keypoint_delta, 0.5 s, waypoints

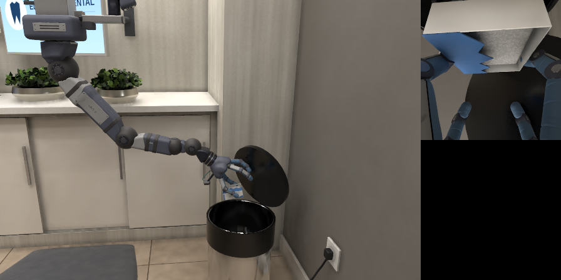R 137 516 1193, 82 57 -5, 45 -58 68, 110, tips 0 -67 146, 63 2 146, 0 59 147, -59 0 147. Base. Camera 1012, 0 27 96, 100 -1 0

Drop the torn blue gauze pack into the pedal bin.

R502556496501497503497502497t500502501i497498500m500499500 B500500500
